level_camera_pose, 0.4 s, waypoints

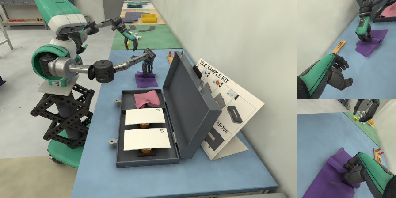R -20 592 1136, 0 100 1, -14 -1 99, 0, tips 15 37 125, 23 52 126, 5 52 126, -13 48 122, -28 49 109. L -137 479 1350, 0 100 0, -96 0 28, 35, tips 15 -22 124, 21 -72 125, 4 -71 125, -12 -72 121, -28 -74 109. Base. Camera 627, 0 58 81, 100 0 0
R495648534500600501486499599000t500500500i500500500m500500500r500500500l500500500 L466620588500600500404500528035t500500500i500500500m500500500r500500500l500500500 B500500500

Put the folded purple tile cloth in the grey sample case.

R495631534t504537481i496480491m500489494r500499500 Li500499500
